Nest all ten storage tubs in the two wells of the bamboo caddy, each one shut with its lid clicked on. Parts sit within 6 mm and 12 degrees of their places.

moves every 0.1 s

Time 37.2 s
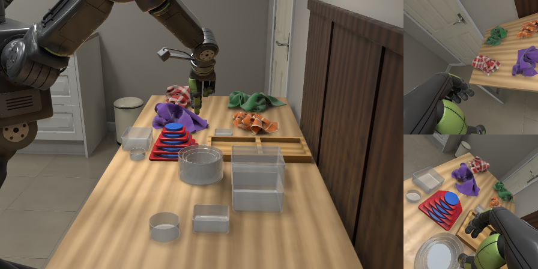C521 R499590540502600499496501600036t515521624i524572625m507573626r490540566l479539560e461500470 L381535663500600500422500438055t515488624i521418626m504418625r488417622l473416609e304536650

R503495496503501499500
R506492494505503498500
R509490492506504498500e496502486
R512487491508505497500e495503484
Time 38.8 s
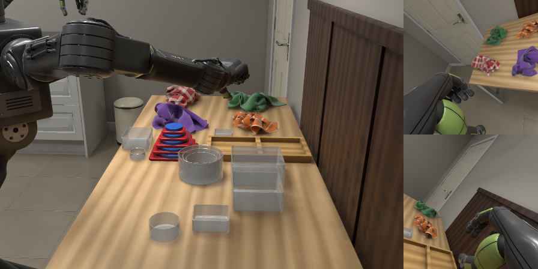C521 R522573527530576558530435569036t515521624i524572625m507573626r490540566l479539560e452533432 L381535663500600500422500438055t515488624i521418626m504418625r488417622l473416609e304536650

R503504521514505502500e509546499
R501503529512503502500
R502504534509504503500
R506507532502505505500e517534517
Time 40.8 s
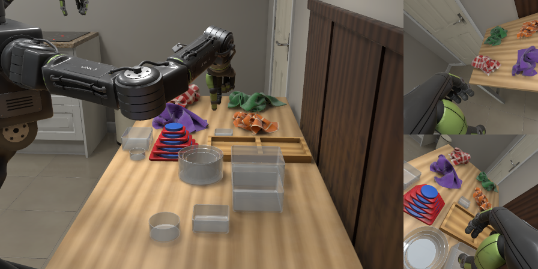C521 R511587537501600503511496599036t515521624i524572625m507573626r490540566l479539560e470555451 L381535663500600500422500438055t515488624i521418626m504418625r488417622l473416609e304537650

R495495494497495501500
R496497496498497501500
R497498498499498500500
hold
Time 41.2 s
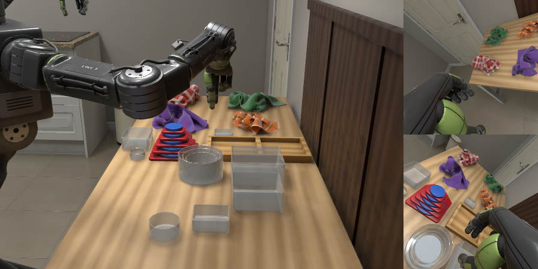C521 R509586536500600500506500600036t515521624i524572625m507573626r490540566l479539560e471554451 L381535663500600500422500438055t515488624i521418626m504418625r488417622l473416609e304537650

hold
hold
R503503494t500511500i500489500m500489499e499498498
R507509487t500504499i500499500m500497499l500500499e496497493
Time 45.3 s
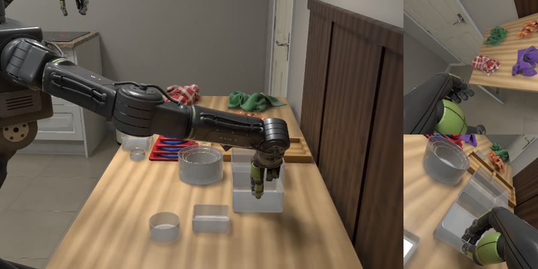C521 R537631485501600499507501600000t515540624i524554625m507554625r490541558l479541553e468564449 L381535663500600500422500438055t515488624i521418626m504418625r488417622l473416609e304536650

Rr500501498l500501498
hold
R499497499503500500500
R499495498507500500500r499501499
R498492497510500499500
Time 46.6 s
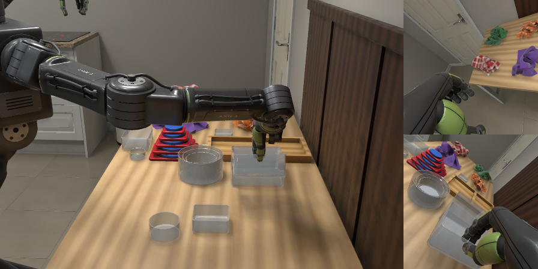C521 R538604491502599516507484599000t515541624i524554626m507555626r490542556l478542551e466557445 L381535663500600500422500438055t515488624i521418626m504418625r488417622l473416609e304536650

R505479552500500500500t502511496i498492497m499492496r500501500
R506490556e516501526
R505497555500500500500
R503501546
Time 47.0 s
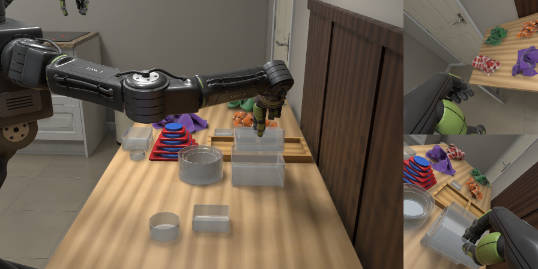C521 R541599514502599515507485599000t515541624i524554626m507555626r490543556l478542551e473558456 L381535663500600500422500438055t515488624i521418626m504418625r488417622l473416609e304536650

R501504533
R501503517500500499500
R499501506
R499499501
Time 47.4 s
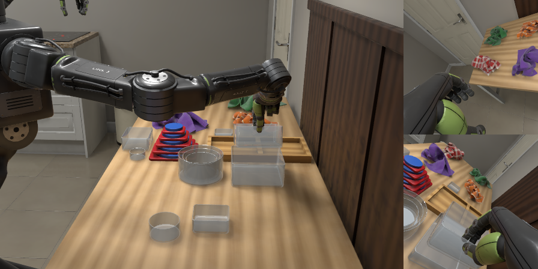C521 R542601524502599515506485599000t515541624i524554626m507555626r490543556l478542551e476560462 L381535663500600500422500438055t515488624i521418626m504418625r488417622l473416609e304536650

hold
hold
R499499501500502500500
R499500503500503500500
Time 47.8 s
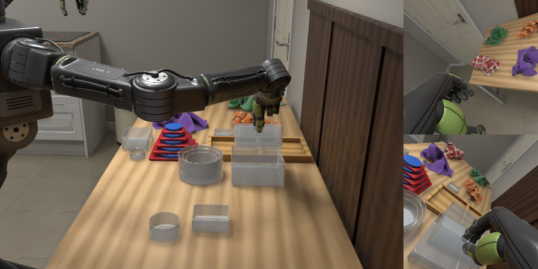C521 R542601524502599515507485599000t515541624i524554626m507555626r490543556l478542551e476560462 L381535663500600500422500438055t515488624i521418626m504418625r488417622l473416609e304536650

R499501503
R499502503501502500500
R499506502
R499511500
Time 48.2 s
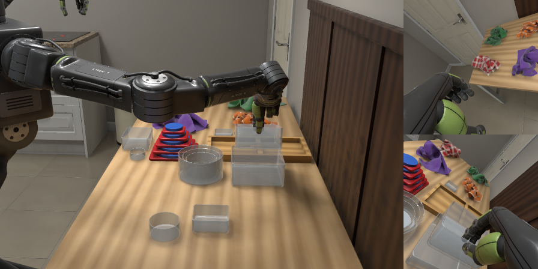C521 R542603526502599515510485598000t515541624i524554626m507555626r490543556l478542551e475560461 L381535663500600500422500438055t515488624i521418626m504418625r488417622l473416609e304536650

R499521499
R499530499
R499534499
R498533499
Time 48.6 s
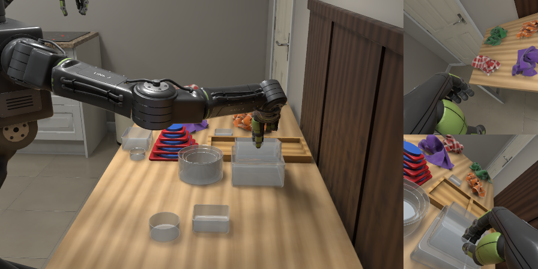C521 R542614525503599515511485598000t515541624i524554626m507555626r490543556l478542551e475565463 L381535663500600500422500438055t515488624i521418626m504418625r488417622l473416609e304536650

R498525497500500500500
R498516497e501504503
R499507498
hold
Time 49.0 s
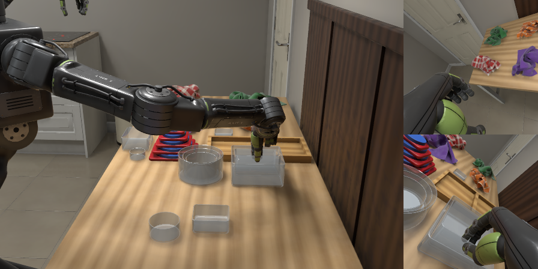C521 R542624524502599515510485598000t515541624i524554626m507555625r490543556l478542551e475568464 L381535663500600500422500438055t515488624i521418626m504418625r488417622l473416609e304536650

hold
R500499500500499500500
R501499500500498500500
hold
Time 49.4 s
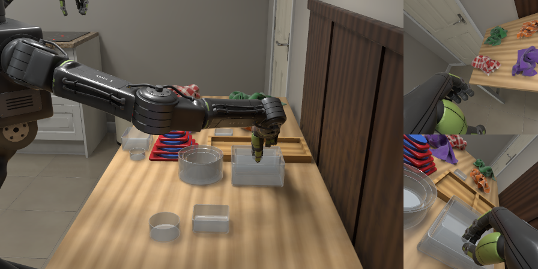C521 R543624524502599515509485598000t515541624i524554626m507555625r490543556l478542551e475568465 L381535663500600500422500438055t515488624i521418626m504418625r488417622l473416609e304536650

Rt502508497i498494497m499494497
Rt501503499i499498499m500498499
Rt500499500i500501500m500501500
R499497500t500497500i500503500m500503500
R499496500t500495500i500505500m500505500
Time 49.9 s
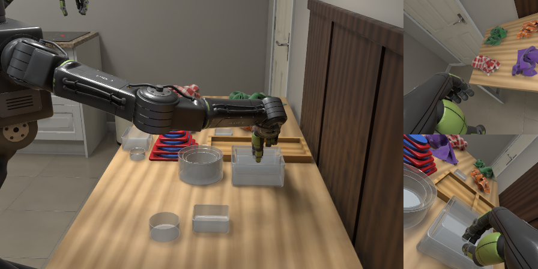C521 R543624524502599515509485599002t515539624i524556626m507557626r490543556l478542551e475568465 L381535663500600500422500438055t515488624i521418626m504418625r488417622l473416609e304536650

R499495500t500493500i500507499m500506499r500500503l500499504
R499495499i500505500m500504500r500499504l500499503
R499493499i500502500r500498507l501498506
R499491500l500499503
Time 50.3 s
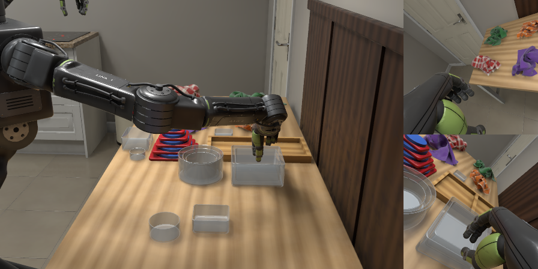C521 R543622524502599515509485599014t515533624i524562625m506562625r490542560l478540555e475567465 L381535663500600500422500438055t515488624i521418626m504418625r488417622l473416609e304536650

R499492500r500500503l500500503
R499493500t500500501m500499500r500500502l500500502
Rr500500502
Rr500499503
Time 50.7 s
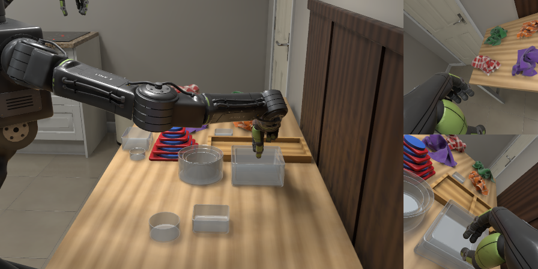C521 R543619525502599515509485598014t515532625i524561625m506561625r490541564l478540558e475566464 L381535663500600500422500438055t515488624i521418626m504418625r488417622l473416609e304536650

Rr500500501l501500501
Rr500499501
R499499500t500495500i500505500m500506500
R500500505498500500500t500483500i500517500m500517500
R500502512496500500500
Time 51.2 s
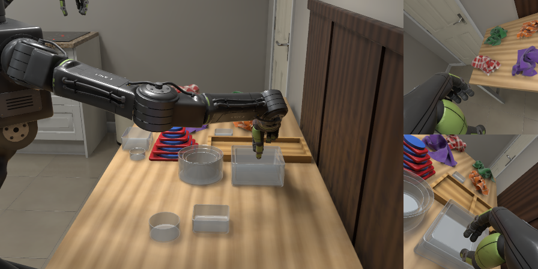C521 R543620525502599514509486599019t515530625i524564625m506564625r490540566l479540559e476566465 L381535663500600500422500438055t515488624i521418626m504418625r488417622l473416609e304536650

R499506521494499500500
R499509528492499500500
R500507527492499500500
R499506521493499500500
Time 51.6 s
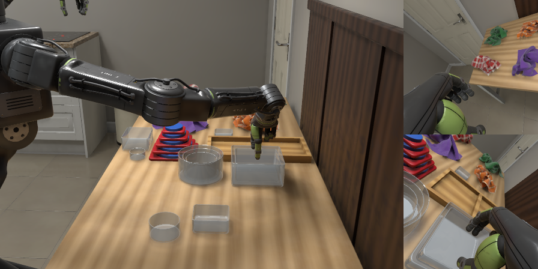C521 R543623536501600503507497600047t515516625i524578625m506578626r490540566l479540559e479567476 L381535663500600500422500438055t515488624i521418626m504418625r488417622l473416609e304536650

R499506511
R499508503499500500500
R499510499
R499511499
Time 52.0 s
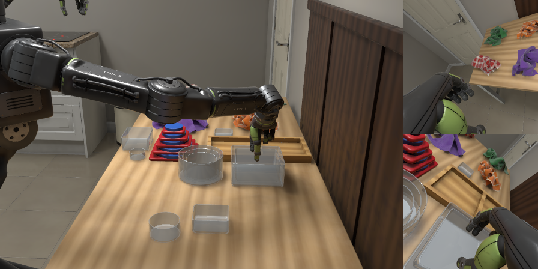C521 R543627538501600499507500600048t515515625i524578625m506578626r490540566l479540559e479568481 L381535663500600500422500438055t515488624i521418626m504418625r488417622l473416609e304536650

R499507499
R499502498
R499499494
R499498490
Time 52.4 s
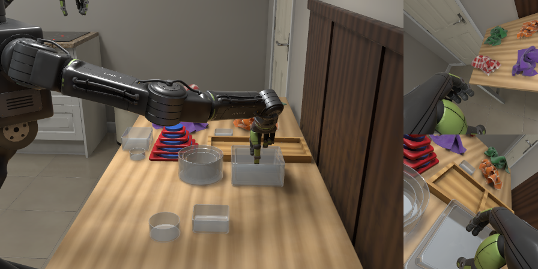C521 R543630538501600499507500600048t515515625i524578625m506578626r490540566l479540559e479569480 L381535663500600500422500438055t515488624i521418626m504418625r488417622l473416609e304536650

R498498490
R498499492
R499499495
R499499497
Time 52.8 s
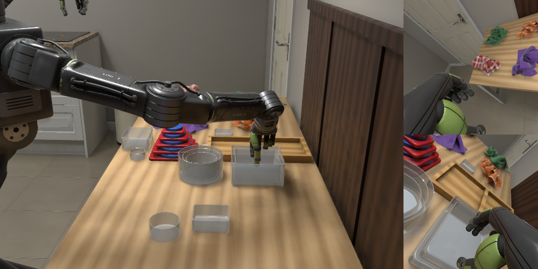C521 R543629534501600500507500600048t515516625i524578625m506578626r490540566l479540559e478569477 L381535663500600500422500438055t515488624i521418626m504418625r488417622l473416609e304536650

hold
hold
R500499502t500499499
R500499505
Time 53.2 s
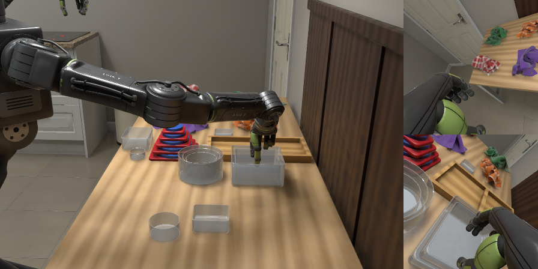C521 R543629534501600500507500600048t515516625i524578625m506578626r490540566l479540559e479569478 L381535663500600500422500438055t515488624i521418626m504418625r488417622l473416609e304536650

hold
hold
Rt500500501
hold
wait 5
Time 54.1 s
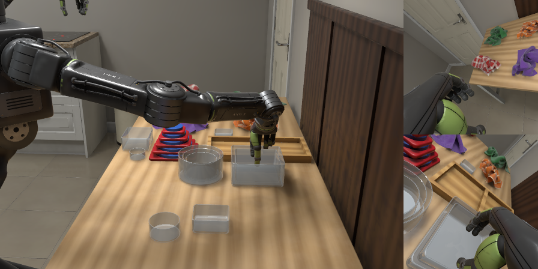C521 R543629535501600500507500600048t515515625i524578625m506578626r490540566l479540559e479569479 L381535663500600500422500438055t515488624i521418626m504418625r488417622l473416609e304536650

R499499503
R500499506
R499499500
R499499492
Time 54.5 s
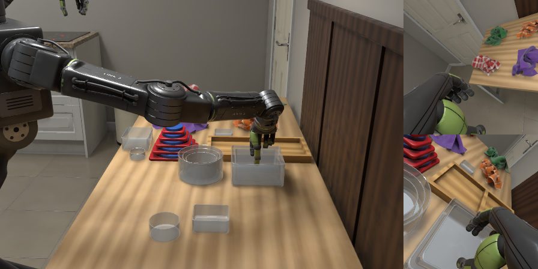C521 R543630536501600499507501600048t515515625i524578625m506578626r490540566l479540559e479569480 L381535663500600500422500438055t515488624i521418626m504418625r488417622l473416609e304536650

R499499490
R498498493
R498498495
R499499497
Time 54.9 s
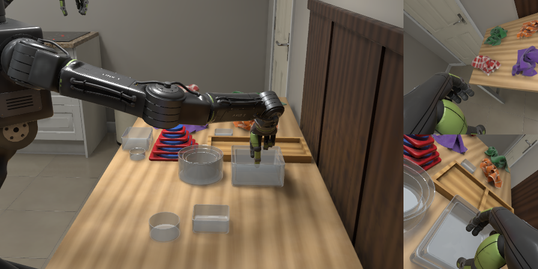C521 R543629533501600500507500600048t515515625i524578625m506578625r490540566l479540559e478569477 L381535663500600500422500438055t515488624i521418626m504418625r488417622l473416609e304536650

hold
hold
R499499502
R499498504
R500498504
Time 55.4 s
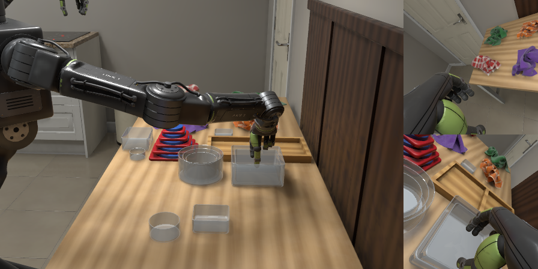C521 R543630534501600500507500600048t515515625i524578625m506578625r490540566l479540559e478569478 L381535663500600500422500438055t515488624i521418626m504418625r488417622l473416609e304536650

Re502496503
hold
hold
hold
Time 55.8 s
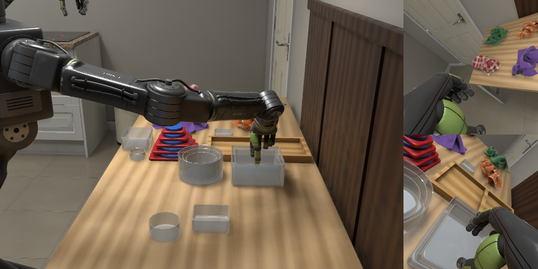C521 R543629535501600500507500600048t515515625i524578625m506578626r490540566l479540559e479568478 L381535663500600500422500438055t515488624i521418626m504418625r488417622l473416609e304537650

R499495499
R499490499
R499483499
R498479500t500507500i500494500m500494500
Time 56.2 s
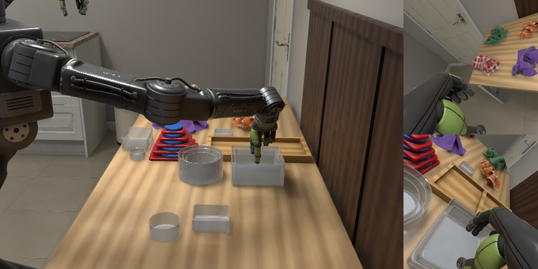C521 R543626535501600500507500600048t515515625i524578625m506578625r490540566l479540559e479567477 L381535663500600500422500438055t515488624i521418626m504418625r488417622l473416609e304537650

R494476502t500513500i500488500m500488500
R487477505i500488500m500488500
R471479513t500512500i500488500m500489500
R454483521500500499500t501505499i500498500m500497499
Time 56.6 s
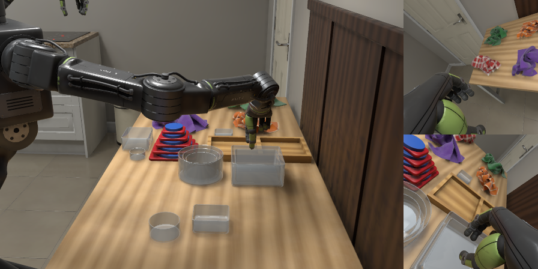C521 R539617537501600500507500600025t515527625i524567625m506567626r490540566l479540559e478563470 L381535663500600500422500438055t515488624i521418626m504418625r488417622l473416609e304537650

R444491525t500504500i500496500m500496500
R442496527t500504498i500497499m500497499e496494486
R441498529t501508498i499494499m500494499r500501498l500500498e498495493
R441498529t500503499i500499499m500499499r500501500l500499500e500497499
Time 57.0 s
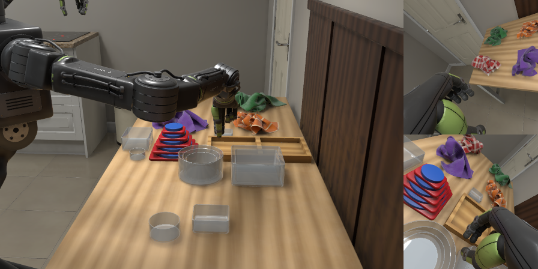C521 R512614551502600499507500600011t515534623i523561625m506561625r490540566l479540559e476561462 L381535663500600500422500438055t515488624i521418626m504418625r488417622l473416609e304536650

R441499528t500505499i500498499m500498499r500500498l500500499
R442498527t499496502i501502501m500502501r500500501l500500501
R442498527l500500501
R442499527
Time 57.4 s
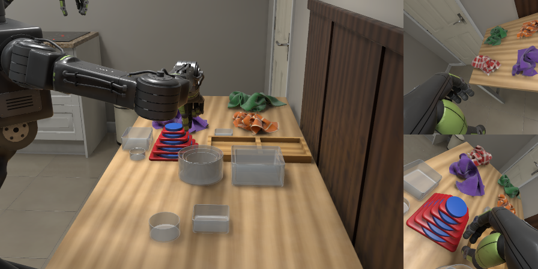C521 R487614564501600499507501600012t515534624i524561625m506561625r490540566l478539559e477561466 L381535663500600500422500438055t515488624i521418626m504418625r488417622l473416609e304536650

R442499527t500498500
R443499527e507507533
R443500527e506508539
R443503527e504512543
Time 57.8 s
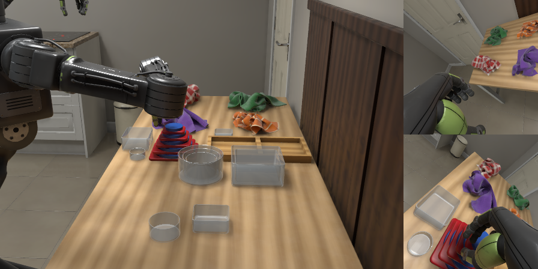C521 R462615577501600499506501600014t515532624i524562626m506561625r490540566l478539559e480565480 L381535663500600500422500438055t515488624i521418626m504418625r488417622l473416609e304536650

R449513524501501501500e499519542
R457524520e495524537
R472527512
R488524504
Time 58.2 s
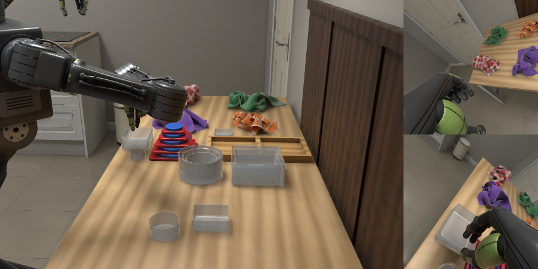C521 R444624586501600499507501600014t515532624i524562626m506561625r490540566l478539559e479574495 L381535664500600500422500438055t515488624i521418626m504418625r488417622l473416609e304537650

R497514500
hold
hold
R500499499
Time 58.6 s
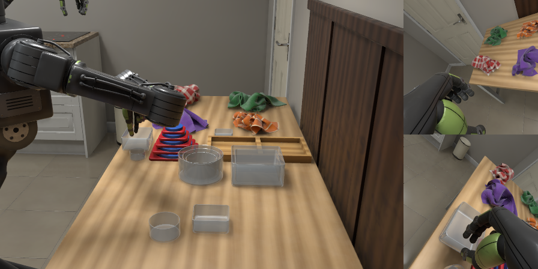C521 R443628586501600499507501600014t515532624i524562626m506561625r490540566l478539559e478576495 L381535663500600500422500438055t515488624i521418626m504418625r488417622l473416609e304536650

hold
hold
hold
R501499498
hold
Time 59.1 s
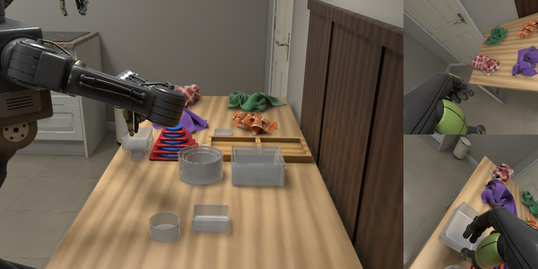C521 R443628586501600499507501600014t515532624i524562626m506561625r490540566l478539559e478576495 L381535663500600500422500438055t515488624i521418626m504418625r488417622l473416609e304536650

hold
hold
R501507502
R501514505500499500500
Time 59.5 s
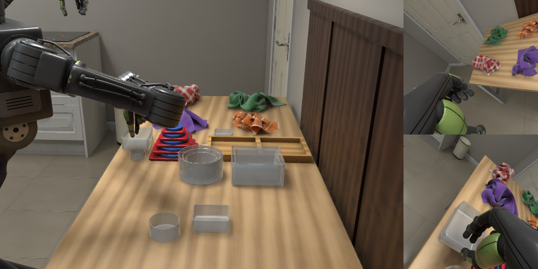C521 R444630587501600499507501600014t515532624i524562626m506561625r490540566l478539559e477577496 L381535663500600500422500438055t515488624i521418626m504418625r488417622l473416609e304536650

R500515504
R500513500t500505500i500494500m500495500
R500508498
R500503498500500500500t500505500i500494500m500495500
